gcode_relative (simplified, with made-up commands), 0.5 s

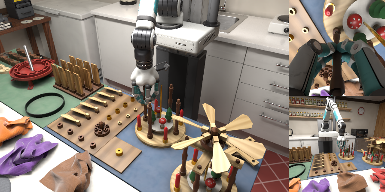R 532 170 967, 0 0 -100, 98 20 0, 9, tips 0 -12 146, 12 -4 146, 7 10 146, -7 11 146, -12 -4 146. Base. Camera 1142 616 1509, -66 -49 -57, -58 81 -2

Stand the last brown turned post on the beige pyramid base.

G91 G1 X-0.5 Y-0.5 Z-6.7 A0.0 B0.0 C0.0 S20.1
